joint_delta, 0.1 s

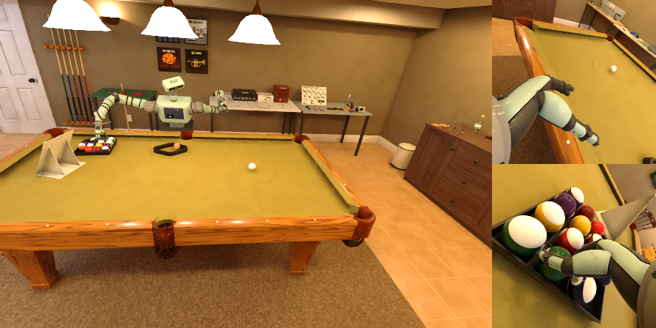R joints 46 110 -48 89 120 -45 5, 516 -572 46, -11 -11 -99, 99 4 -11, 30, tips 66 21 89, 18 73 106, 3 55 105. L joints -39 43 112 141 135 -104 139, 244 471 272, 80 -38 -47, -22 -91 35, 81, tips 13 10 103, 18 -89 104, 3 -89 105. Torso joints 110. Base. Camera 2586 454 973, -87 11 -48, 9 99 7

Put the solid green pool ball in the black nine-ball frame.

R492495495505481514509501t500500500m500501500 L500499500500500500500500 B500500500
